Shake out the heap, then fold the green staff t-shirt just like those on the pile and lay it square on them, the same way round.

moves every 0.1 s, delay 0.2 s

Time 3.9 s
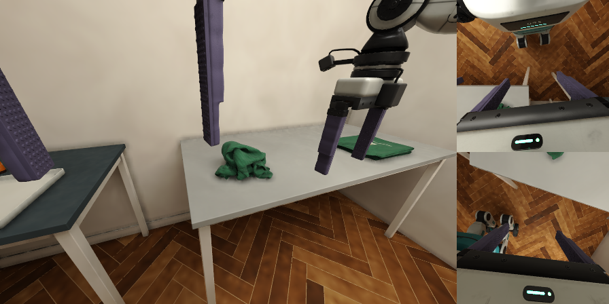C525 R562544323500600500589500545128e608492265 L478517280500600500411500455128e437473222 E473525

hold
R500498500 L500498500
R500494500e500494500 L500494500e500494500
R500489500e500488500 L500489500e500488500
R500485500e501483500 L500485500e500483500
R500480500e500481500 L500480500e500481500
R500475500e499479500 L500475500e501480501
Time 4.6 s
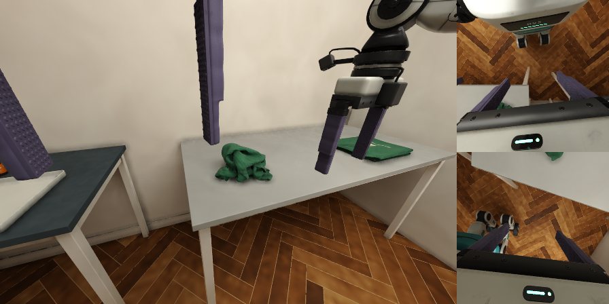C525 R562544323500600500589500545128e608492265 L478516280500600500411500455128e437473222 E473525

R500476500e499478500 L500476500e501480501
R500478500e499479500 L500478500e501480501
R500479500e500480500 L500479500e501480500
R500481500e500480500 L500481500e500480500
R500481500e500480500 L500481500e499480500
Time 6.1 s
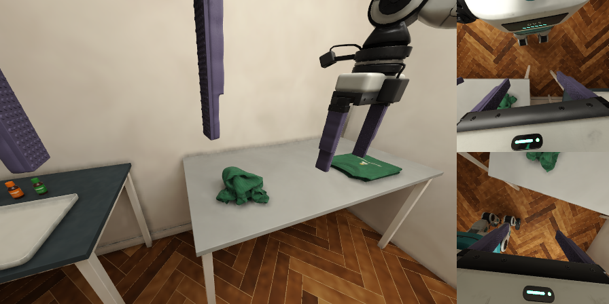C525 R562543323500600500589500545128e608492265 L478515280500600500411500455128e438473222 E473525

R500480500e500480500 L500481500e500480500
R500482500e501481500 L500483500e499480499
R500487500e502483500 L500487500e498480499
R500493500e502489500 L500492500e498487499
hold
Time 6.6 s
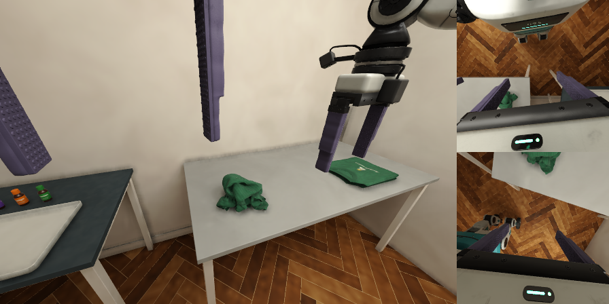C525 R562544323500600500589500545128e608492265 L478516280500600500411500455128e437473222 E473525

hold
hold
L500500500
hold
E495502
E474510
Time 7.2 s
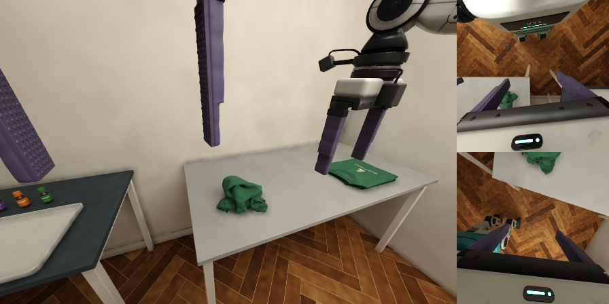C525 R562544323500600500589500545128e608492265 L478517280500600500411500455128e437473222 E473525

E442522
E409535
E387544
E380547
E391542
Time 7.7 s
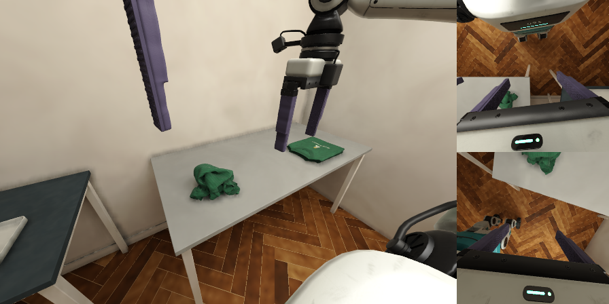C532 R527541339500600500570500571128e589489300 L461514271500600500430500429128e441470203 E454533

E419531
hold
hold
hold
hold
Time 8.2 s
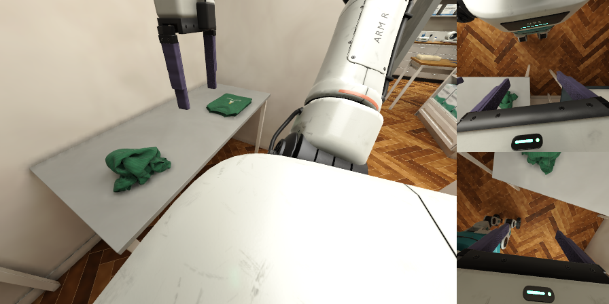C542 R479537343500600500536500593128e552485331 L446510254500600500464500407128e455466183 E431542

hold
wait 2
R491504496501500502500 L484510489500498502500
R483508492501500504500 L468520478501496504500
R479510489502500504500 L462523473501495505500
R479510489502500505500e494503505 L462523474501495505500e481507471
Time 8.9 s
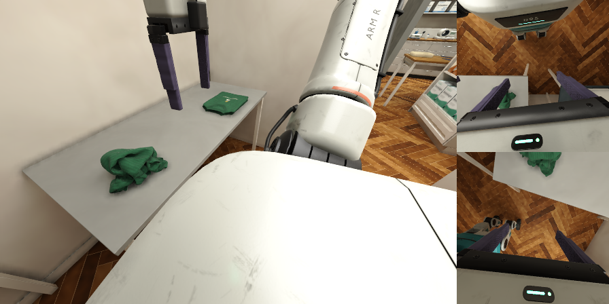C542 R474539341497600501535500594128e550485332 L438514249497600501468500405128e452467177 E430542

R480509491502500505500e494507510 L464523476501495505500
R480509492501500505500 L464523476501495505500e481510473
R480510491501500505500 L463522475500495505500e479513474
R479509490502500505500 L462522474501495505500e484513475
R480509490502500505500 L463523474501495506500e488512476
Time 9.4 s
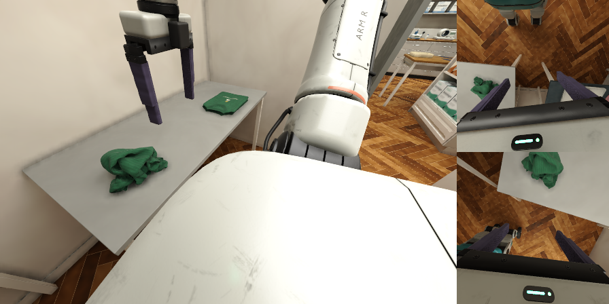C542 R463545336489599505535500594128e546486334 L418527235488599502477499403128e441472161 E430542

R480509490501500506500 L464523475500495506500e483516476
R480509491501500505500e491502505 L464522475500495505500
R480509491502500505500e489505508 L463523475501495505500
R480510491502500505500 L463523475501495505500
R480509491501500505500 L464522475501495505500
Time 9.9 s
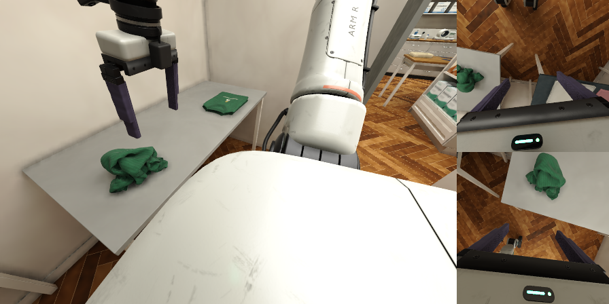C542 R452550330480598508535499594128e540485336 L397540221478598502487499401128e434480148 E430542

R480509490501500505500 L463522474501495506500e487521480
R480509490502500505500e488500502 L463523474500495506500e487523481
R479509491502500505500e487504506 L463523475500495505500e491519484
R481508492501500505500 L466521477501495505500e495514487
R489505495 L479512485
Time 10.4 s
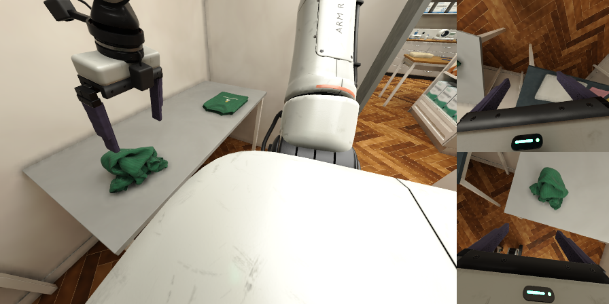C542 R441555325471595512535499594128e533484336 L377553207469595501496500400128e428490138 E430542

hold
R500500500
hold
hold
L500501500
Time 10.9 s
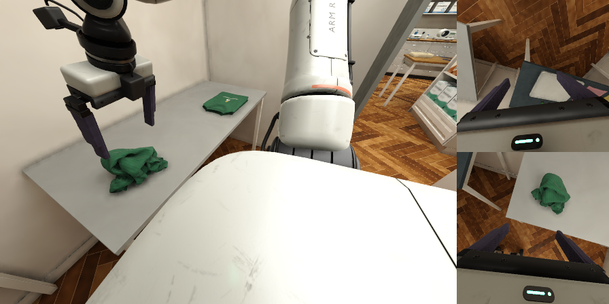C542 R438556324468594512535500594128e531483336 L371556204466594501499500400128e428493136 E430542

hold
hold
hold
E506500
E527500
E557500
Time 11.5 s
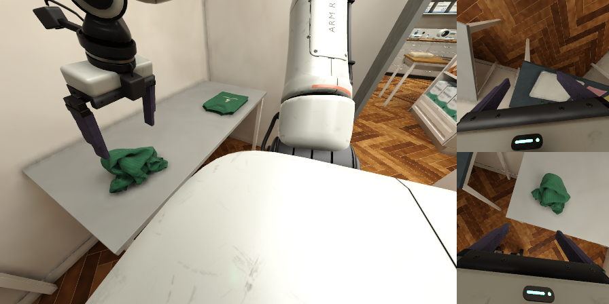C542 R438556324469594512536500593128e531483336 L371556204466594501499500400128e427493136 E430542

E591500
E619500
E639500
E647500
E644500
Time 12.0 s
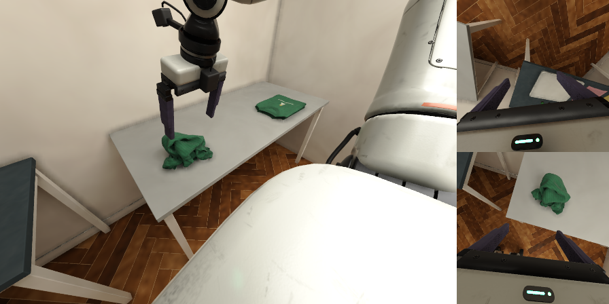C542 R491556341478594525576500565128e579483307 L376556266470594517452500412128e393493180 E459542

E630500
E605500
E572500
hold
hold
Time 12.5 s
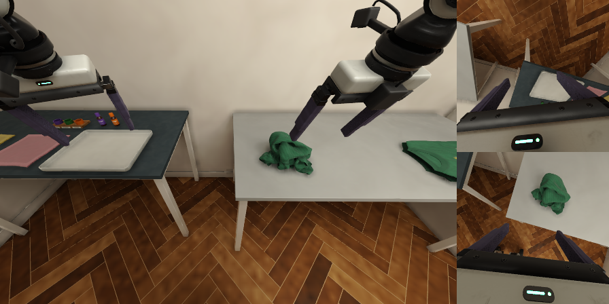C542 R563556321498594534600500505128e611483240 L426556333487594531408500461128e386493255 E497542

hold
hold
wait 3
B500500499
B501500494
B501500487
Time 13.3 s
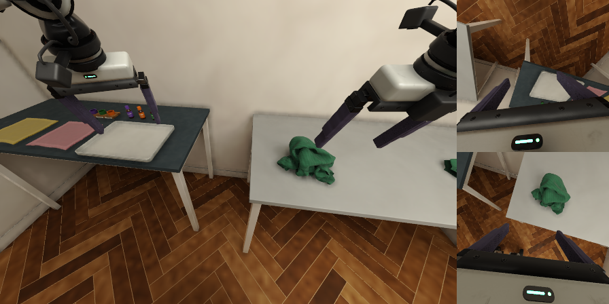C542 R568556317500594534600500499128e612483234 L432556337489594532406500466128e388493261 E500542

B502500480
R501500499 L501500500 B502500473
B503500466
L501500501 B504500460
B505500454
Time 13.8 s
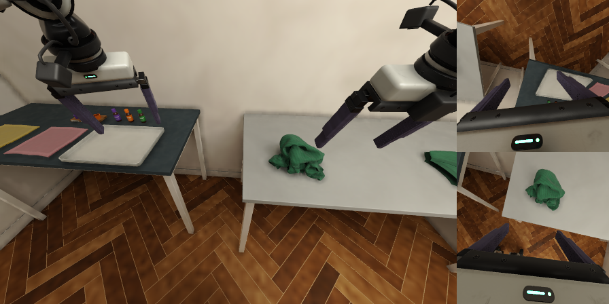C542 R568556317500594534600500499128e612483234 L432556337489594532406500466128e388493261 E500542

B505500448
R501500500 B505499442
L501500500 B506499438
B506500433
B506500429
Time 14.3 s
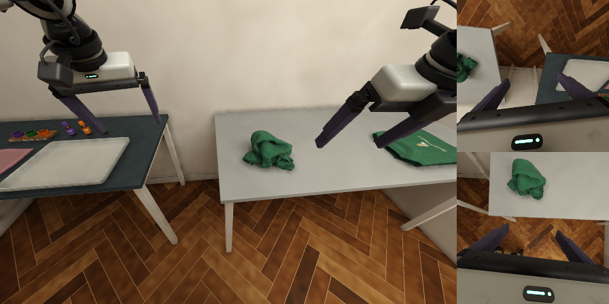C542 R568556317500594534600500499128e612484233 L433556338489594532406500466128e388493262 E500542

B507500426
B508499423
B508499421
L501500500 B507499419
B507500418
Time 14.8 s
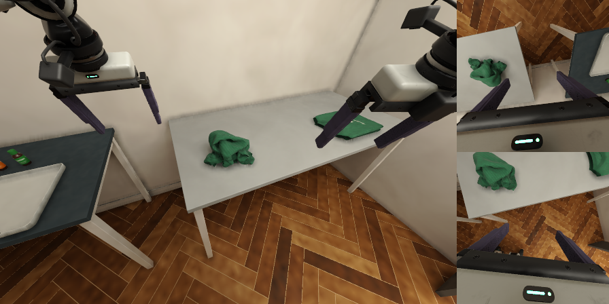C542 R568556317500594534600500499128e612484233 L433556338489594532406500466128e389493262 E500542

B508500418
B508499418
R500500500 B508499419
R501500499 B507499420
B507500422
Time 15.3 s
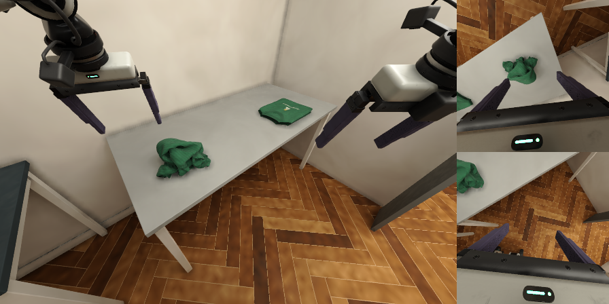C542 R568556317500594534600500499128e612484233 L433556338489594532406500466128e389492262 E500542

B507500425
B507500428
B506499432
B506499436
R500500500 B506500441
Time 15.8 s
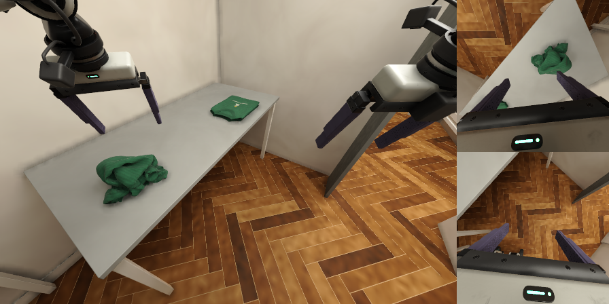C542 R568556316500594534600500499128e612484233 L433556338489594532406500466128e389492262 E500542

L499500500 B505500446
B504500452
B504500458
B503500464
R499500501 L499500500 B503500470
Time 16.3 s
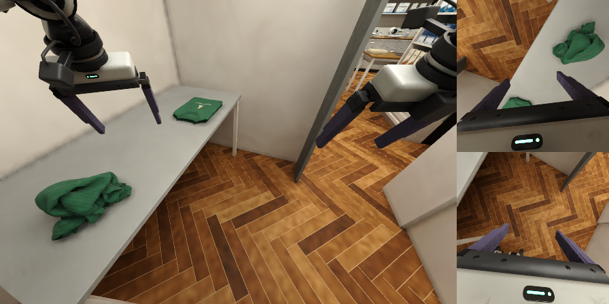C542 R568556317500594534600500499128e612484233 L433556338489594532406500466128e388493262 E500542

B502500477
L499500499 B502500485
R499500500 L499500499 B501500492
B502500497
B507500500
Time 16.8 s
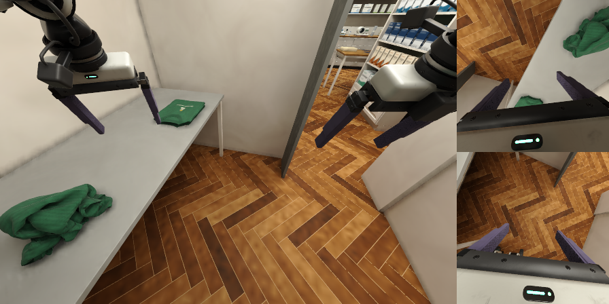C542 R568556317500594534600500499128e612483234 L432556337489594532406500466128e388493261 E500542

B516500501
B526500500
B534500500
B542500500
B549500500
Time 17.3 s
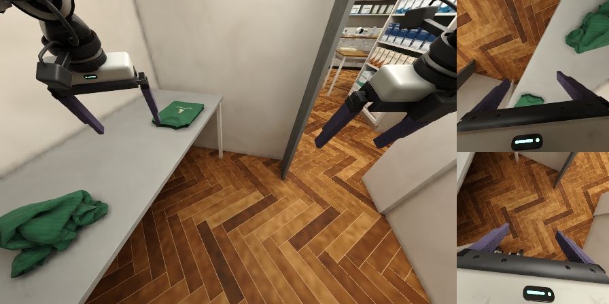C542 R568556317500594534600500499128e612483234 L432556337489594532406500466128e388493261 E500542

B555500500
B559500501
B563500501
B566500501
B568500500
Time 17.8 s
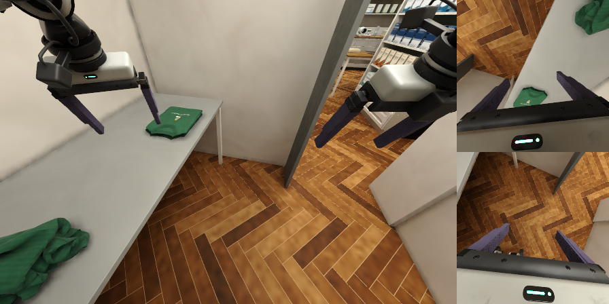C542 R568556317500594534600500499128e612483234 L432556337489594532406500466128e388493261 E500542

B568500500
B567500500
B565500501
B562500501
B557500500
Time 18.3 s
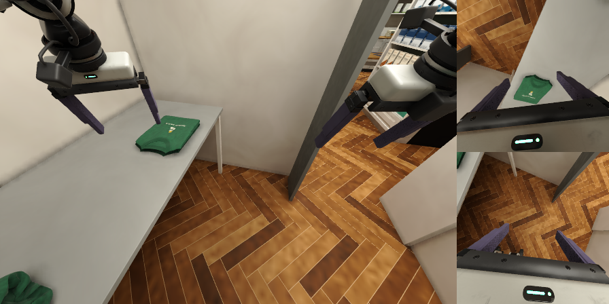C542 R568556317500594534600500499128e612483234 L432556337489594532406500466128e388493261 E500542

B551500500
B545500500
B538500500
B530500500
B521500501
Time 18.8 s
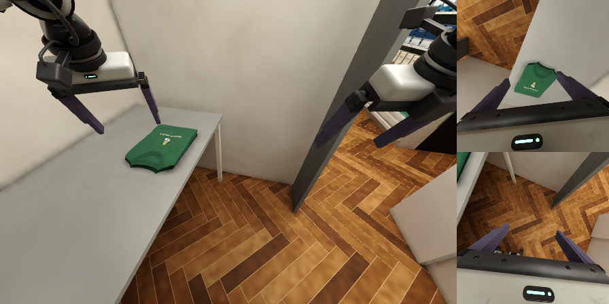C542 R568556317500594533600500499128e612483233 L432556337489594532406500466128e388493261 E500542

B512500501
hold
hold
hold
hold
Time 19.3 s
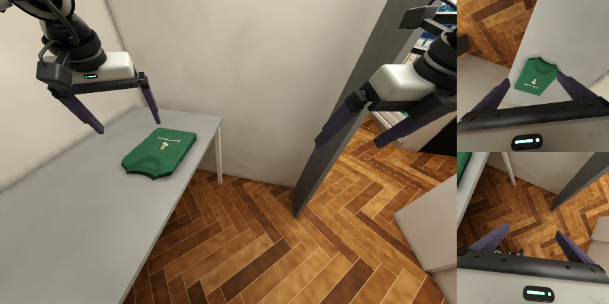C542 R568556317500594534600500499128e612483234 L432556337489594532406500466128e388493261 E500542

hold
B500500501
B500500505
B501500512
B502500521
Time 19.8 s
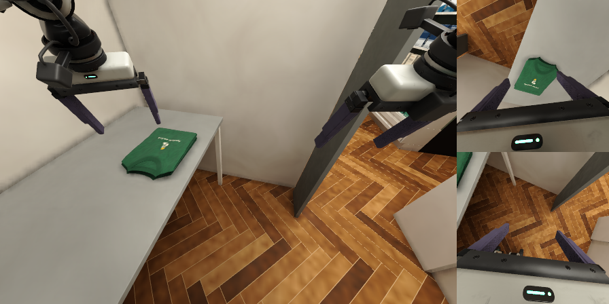C542 R568556317500594534600500499128e612483234 L432556337489594532406500466128e388493261 E500542

R499500501 B503500529
L499500500 B503500536
B503500542
L499500499 B504500549
R499500500 B505500556
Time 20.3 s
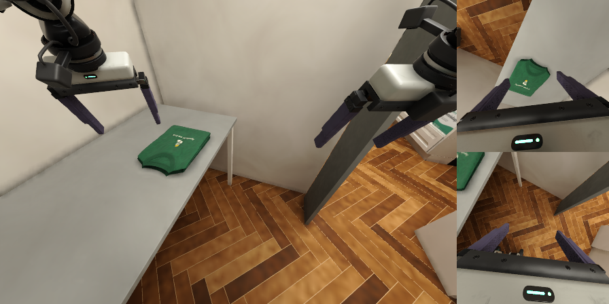C542 R568556317500594534600500499128e611483234 L432556337489594532406500466128e388493261 E500542

B505501561
B505501566
B505500570
B506500574
L500500500 B506500577
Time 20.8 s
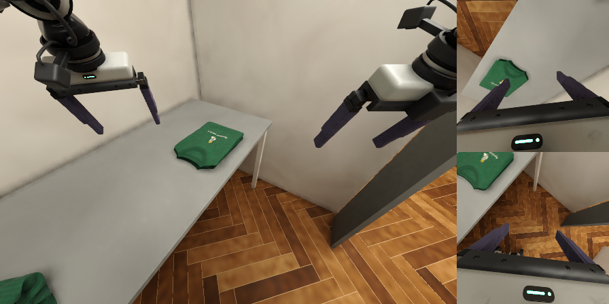C542 R568556317500594534600500499128e611483234 L432556337489594532406500466128e388493261 E500542

B507501580
R499500500 B507501581
B506500581
B506500581
B507501581
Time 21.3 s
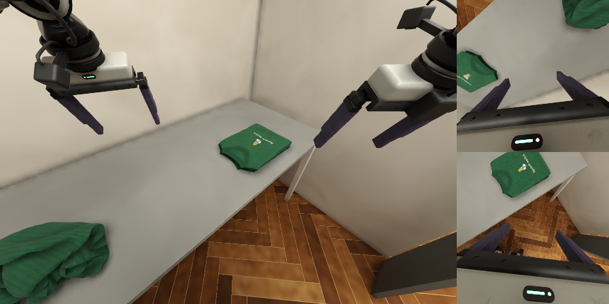C542 R568556317500594533600500499128e611483234 L432556337489594532406501466128e388493261 E500542

B507501579
B506500576
B505500573
B505500570
B505501566
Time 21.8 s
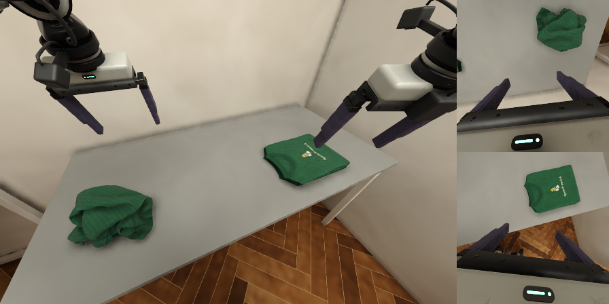C542 R568556317500594533600500499128e611483234 L432556337489594532406501466128e388493261 E500542

B505501560
B505500554
B504500548
R502500500 B503500542
L501500500 B503500535
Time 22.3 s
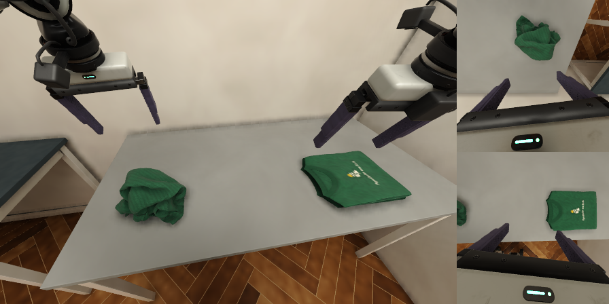C542 R568556317500594533600500499128e611483234 L432556337489594532406501466128e388493261 E500542

B502500527
B502500519
R501500499 B501500512
L501500501
hold
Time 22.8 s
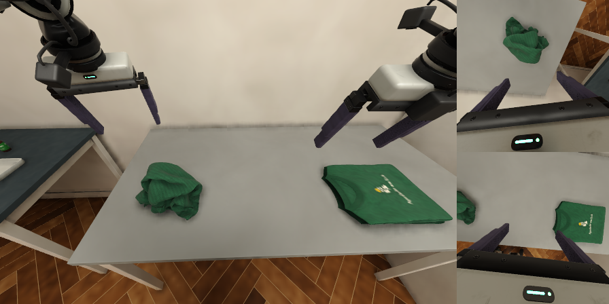C542 R568556317500594534600500499128e611483234 L432556337489594532406500466128e388493261 E500542

hold
hold
hold
L504521495495504499500
L509542491491509498500
L510550490489511498500
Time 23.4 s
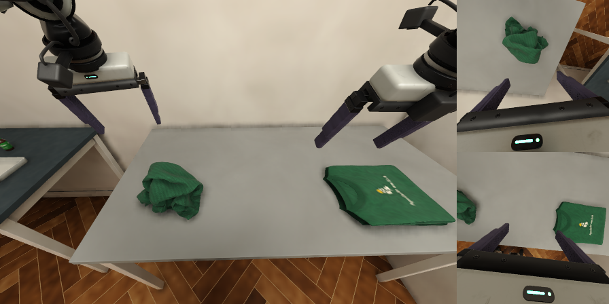C542 R568556317500594534600500499128e612483234 L433557337489594531406500467128e388494263 E500542

L510548489489511498500
L510548488489511498500
L510548489489510498500e501525519
L510548489489510498500e504525520
L509544490489510498500e506521518
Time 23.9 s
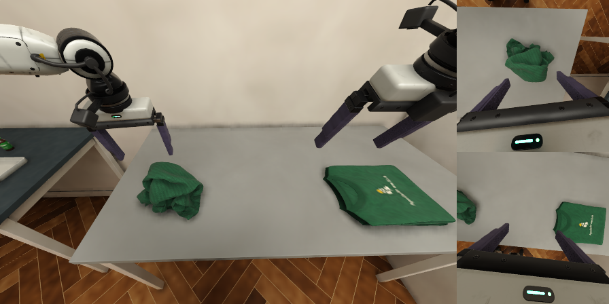C542 R568556317500594534600500499128e612483234 L438584331497599512401499487128e388506272 E500542

L505527494e504512510
hold
L500500499500500500500
hold
L501501500500500500460
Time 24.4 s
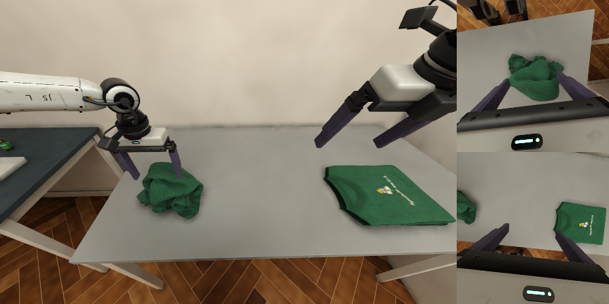C542 R568556317500594534600500499128e612483234 L441599328500600500400500498128e389512277 E500542

L507509496500500500460
L515518492500500500460
L518522490
L518522489500501499460
L518522490500501499469
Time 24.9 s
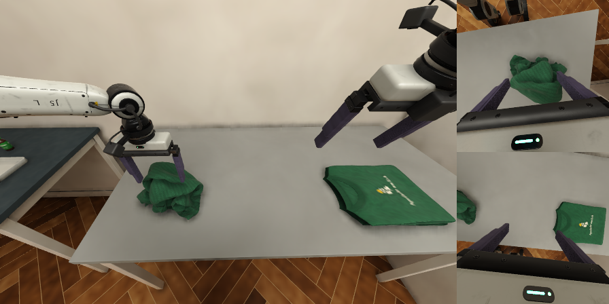C542 R568556317500594534600500499128e612483234 L445604325500600500400500498112e392513280 E500542

L517522490
L518522490e513505511
L517522491e514505511
L510522494
L503522498
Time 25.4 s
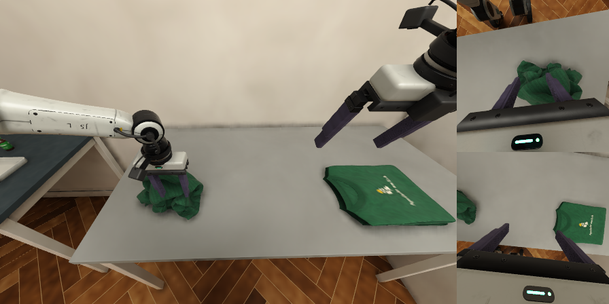C542 R568556317500594534600500499128e612483234 L455617320500600500400500499070e398517286 E500542

L500521500e501516505
L500521501e498520504
L500521500e500519504
L500522500
L500521500
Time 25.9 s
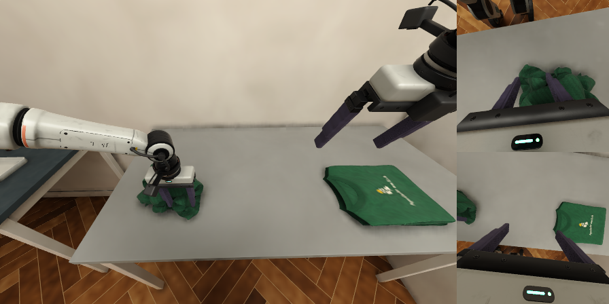C542 R568556317500594534600500499128e612483234 L457629319500600500400500499070e399526288 E500542

L500520500
L500512500
hold
L500500500
hold
